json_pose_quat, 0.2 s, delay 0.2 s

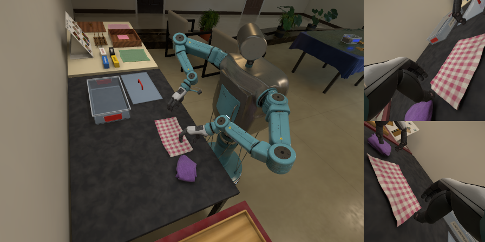R 451 -122 96, 28 6 -96, 87 42 28, 42, tips 15 18 124, 21 76 125, 4 75 125. L 479 144 96, 27 -7 -96, -86 43 -28, 42, tips 15 -18 124, 21 -75 126, 4 -75 125. Base. Camera 837 677 850, -36 -62 -69, -91 39 12
{"right": {"position": [0.451, -0.122, 0.096], "rotation": [0.102, 0.530, 0.836, 0.100], "gripper": 0.042, "thumb": [0.015, 0.018, 0.124], "index": [0.021, 0.076, 0.125], "middle": [0.004, 0.075, 0.125]}, "left": {"position": [0.479, 0.144, 0.096], "rotation": [0.099, -0.526, 0.839, -0.102], "gripper": 0.042, "thumb": [0.015, -0.018, 0.124], "index": [0.021, -0.075, 0.126], "middle": [0.004, -0.075, 0.125]}, "base": [0.000, 0.000, 0.000]}

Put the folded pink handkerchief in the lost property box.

{"right": {"position": [0.454, -0.127, 0.101], "rotation": [0.072, 0.405, 0.909, 0.070]}, "left": {"position": [0.501, 0.149, 0.101], "rotation": [0.070, -0.399, 0.911, -0.071], "thumb": [0.015, -0.019, 0.124], "middle": [0.005, -0.076, 0.125]}}
